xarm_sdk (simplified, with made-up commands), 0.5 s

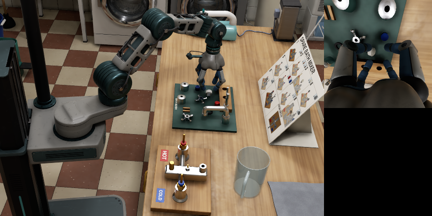R 635 242 55, -1 -7 -100, 79 61 -6, 53, tips 0 -36 158, 36 0 157, 0 36 158, -36 0 157. Base. Camera 187 -1316 1221, 12 77 -63, 99 -13 3
arm.set_servo_cartesian([635.3, 241.5, 55.3, -176.8, 2.9, 127.7])
arm.set_gripper_position(280)
arm.move_thumb(0.0, -35.7, 157.5)
arm.move_index(36.0, 0.0, 157.4)
arm.move_middle(0.0, 36.0, 157.7)
arm.move_ring(-35.9, 0.0, 157.3)
base.move(0.0, 0.0, 0.0)

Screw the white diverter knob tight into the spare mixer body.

arm.set_servo_cartesian([634.8, 242.0, 30.6, -176.9, 2.9, 127.6])
arm.move_thumb(0.0, -35.1, 157.5)
arm.move_index(35.6, 0.0, 157.3)
arm.move_middle(0.0, 35.8, 157.6)
arm.move_ring(-35.5, 0.0, 157.3)
